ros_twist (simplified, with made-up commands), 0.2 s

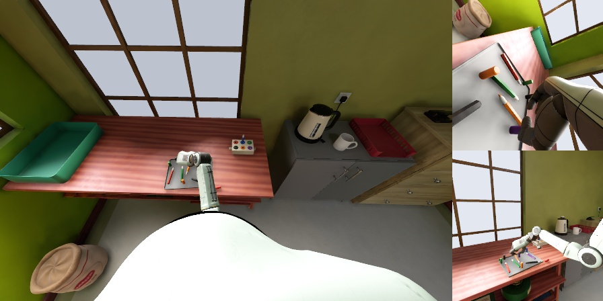R 685 42 846, 48 -16 -86, 43 90 8, 8, tips 22 37 129, 24 76 131, 8 52 89, -14 48 80. Camera 102 -23 1650, 59 -19 -79, -30 -95 0

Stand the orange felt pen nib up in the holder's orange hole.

twist: {linear: {x: -0.003, y: -0.003, z: -0.007}, angular: {x: 0.00, y: 0.00, z: 0.00}}
gripper: {position: 0.008}
thumb: {thumb_x: 0.000, thumb_y: 0.000, thumb_z: 0.000}
index: {index_x: 0.000, index_y: 0.000, index_z: 0.000}
middle: {middle_x: 0.000, middle_y: 0.000, middle_z: 0.000}
ring: {ring_x: 0.000, ring_y: 0.000, ring_z: 0.000}
